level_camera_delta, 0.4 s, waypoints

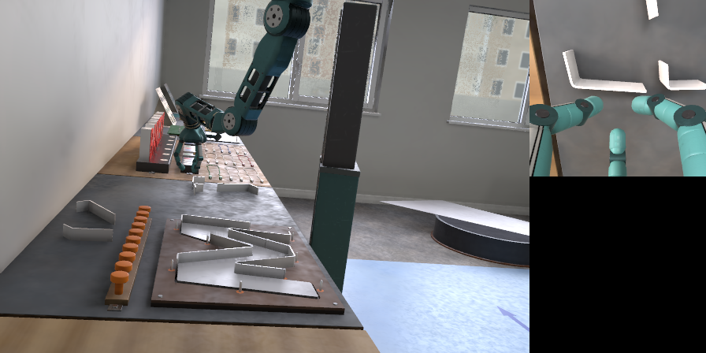R -236 346 1851, 0 100 -1, -33 -1 -95, 37, tips 0 -27 152, 23 13 152, -23 13 152. Base. Camera 422, 2 19 98, 99 -11 0

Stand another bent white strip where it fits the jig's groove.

R515523519501508500500t500500500i501500500m500500500 B500500500
